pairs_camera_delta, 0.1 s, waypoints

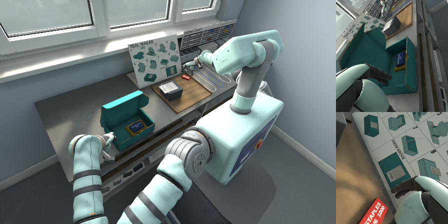R 152 -309 1304, -14 65 75, -89 -41 19, 76, tips 13 -5 104, 18 85 105, 3 83 105. L -245 156 701, -14 65 75, -18 73 -66, 81, tips 13 11 103, 18 -89 104, 3 -89 105. Base. Camera 1537, 14 -65 -75

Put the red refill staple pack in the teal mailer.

R: position x=-5 y=+26 z=+29 rotation rx=+0.2 ry=+0.0 rz=+0.0 grip=+5 thumb thumb_x=+0 thumb_y=-3 thumb_z=-1 index index_x=+0 index_y=+1 index_z=+0 middle middle_x=+0 middle_y=+3 middle_z=+0 | L: position x=+0 y=+0 z=+0 grip=-1 thumb thumb_x=+0 thumb_y=+0 thumb_z=+0 index index_x=+0 index_y=+0 index_z=+0 middle middle_x=+0 middle_y=+0 middle_z=+1 | base forward=+0 left=-1 turn_left=+0.0
